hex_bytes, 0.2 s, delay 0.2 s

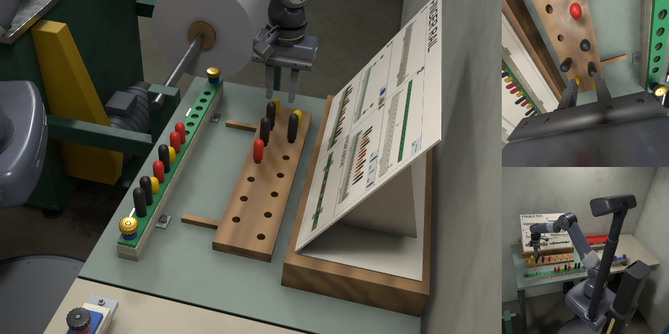R 84 633 910, 0 100 0, -97 0 24, 32. Base. Camera 745, 3 67 74, 100 -4 0

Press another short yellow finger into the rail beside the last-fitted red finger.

7E37C38C5800800800B49800800800
